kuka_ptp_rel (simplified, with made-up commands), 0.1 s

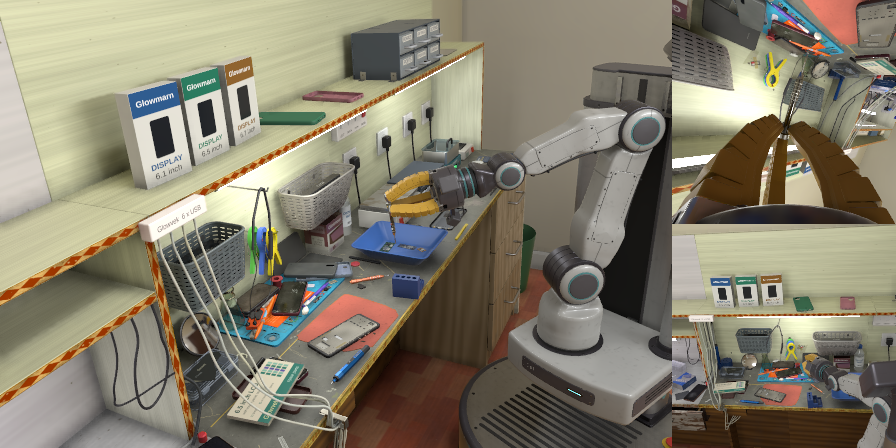R joints 33 -22 136 -11 -30, 395 -215 213, 82 -53 -21, 38 78 -49, 8. Torso joints 80. Camera 1126 675 682, -51 -76 -40, -81 58 -8

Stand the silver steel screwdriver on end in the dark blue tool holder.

PTP_REL {A1 -0.07, A2 -0.13, A3 -0.55, A4 0.68, A5 0.02}
GRIP(7.1)
SET_torso({t1 -10.7})
